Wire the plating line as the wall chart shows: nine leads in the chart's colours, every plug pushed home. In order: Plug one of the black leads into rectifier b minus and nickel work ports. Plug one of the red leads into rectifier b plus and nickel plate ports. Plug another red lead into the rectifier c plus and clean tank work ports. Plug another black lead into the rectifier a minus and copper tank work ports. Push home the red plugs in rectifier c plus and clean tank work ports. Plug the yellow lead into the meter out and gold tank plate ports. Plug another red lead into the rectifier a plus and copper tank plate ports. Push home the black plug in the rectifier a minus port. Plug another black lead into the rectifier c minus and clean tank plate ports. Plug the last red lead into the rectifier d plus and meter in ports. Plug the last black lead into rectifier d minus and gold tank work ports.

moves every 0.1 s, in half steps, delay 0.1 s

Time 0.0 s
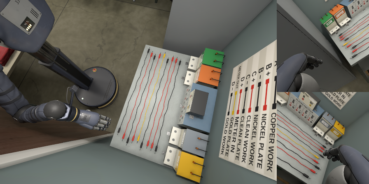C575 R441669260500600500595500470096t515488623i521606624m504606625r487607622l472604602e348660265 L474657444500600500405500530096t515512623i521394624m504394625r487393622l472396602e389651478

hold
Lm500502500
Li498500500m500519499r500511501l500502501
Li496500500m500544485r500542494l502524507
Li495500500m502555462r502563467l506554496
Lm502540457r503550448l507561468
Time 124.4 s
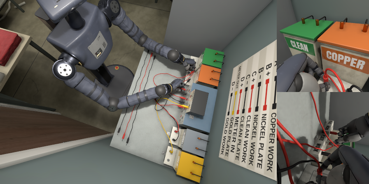C575 R570727313577558472534501594001t514536625i516558626m507545563r490543556l478542551e450703283 L587726344528584454410505456000t516463624i516441626m507455563r490457555l478458550e500719410

R505500498 L500508500
R508500497 L500512500
R513498495 L500518500t501484494i503517494
R518500493t502517494i503483494 L501526498t501481493i504520492
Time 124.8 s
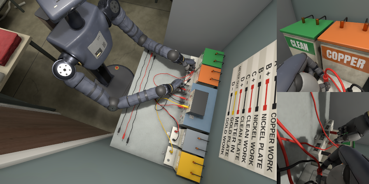C575 R571727313577558472534501594001t515536625i516558626m507545563r490543556l478542551e452702284 L586727344528584454410506456000t516463624i516441626m507455563r490457555l478458550e499719411

R521502492t502520492i503481492 L503528499t501478492i504522491
R518502493t503523491i504478491 L503526499t501476490i504525489
R516500494t502525489i504476489 L503526499t501473488i503527487
Rt502526489i505475489 L503522499i505528487
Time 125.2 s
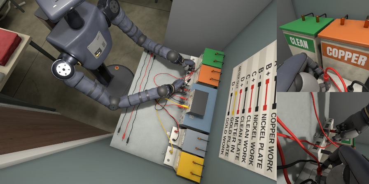C575 R572727313577558472534501594000t516536624i516557625m507545563r490543556l478542551e453701285 L586729344529583453410506456000t517462624i516441626m507455563r490457555l478458550e498720411

R511502494t500519492i503482492m500500502r500499502l500499501 L503518499t500480492i504521491m500500502r500501502l501501502
R507502494t499506498i500495498m500499504r500498506l501498505 L503512499t499495498i501508497m500501504r500501504l501501503
R503502497t499497500i500504500m500497508r500499506l500499506 L503506497t498505500i499498500m500501509r500502508l501503506
R498502499500498500500t498496500i499505500m500499509r500499504l501499507 L503500497498500504500t497506500i498497500m499500507r500501505l501502507
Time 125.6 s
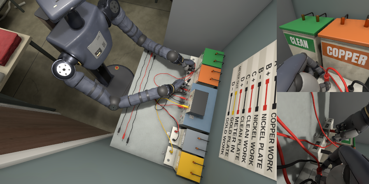C575 R573727313577558472534501594001t516535624i516559625m507543567r490542561l478540555e453701284 L586729344528584454410506456001t517464624i517440625m507456567r490458560l479460554e498720411

R483502504t498495500i499504500r500500502 L503482499494500504500t497506500i498497500m500500503
R467502510500498500500t499497500i499503500r500500502l501499503 L503462499492500503500m500500502r500500502l500500503
R465502511i500501500m499500502r500500502 L500460500493500501500t500501500i498499500m500500502e514490502
R475500507499498497500r500500502 L500472500496500500500i499500500r500500502
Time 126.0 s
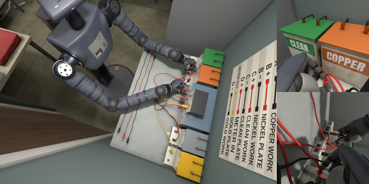C575 R567727314577558473533500595008t514531624i515563625m506543574r490541564l479539560e449704282 L587723344526582450410502456008t514470624i515438626m507456572r490459564l479461559e500718410

R488500503500498500500t500501500i500499500 L502488501497500501500i500501500m500500502r500500502
Rr500499501 Lt500499500i500501500
R500500500r500499501 L500498500r500501501
hold
